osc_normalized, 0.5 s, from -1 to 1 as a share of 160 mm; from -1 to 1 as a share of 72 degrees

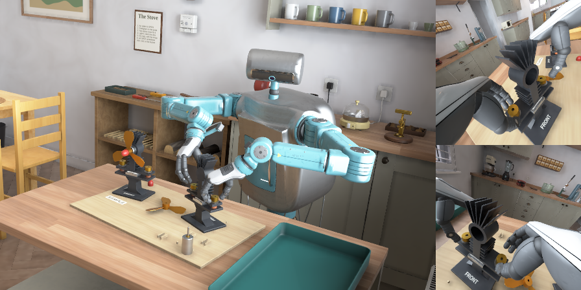R 529 113 148, -8 41 -91, 98 19 0, 34, tips 15 22 124, 21 71 125, 4 71 125. L 522 235 127, -9 -33 -94, -96 27 0, 29, tips 15 -25 124, 21 -68 125, 4 -69 125. Base. Camera 1312 1338 707, -55 -78 -29, -83 56 7

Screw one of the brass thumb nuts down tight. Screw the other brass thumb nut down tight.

[-0.005, 0.024, -0.114, -0.004, 0.005, 0.000, 0.32, 0.005, 0.006, -0.002, 0.000, 0.002, -0.002, 0.000, 0.005, -0.002, 0.000, 0.000, 0.000, 0.000, 0.000, 0.000, 0.39, 0.000, 0.000, 0.000, 0.000, 0.000, 0.000, 0.000, 0.000, 0.000, 0.000, 0.000, 0.000]
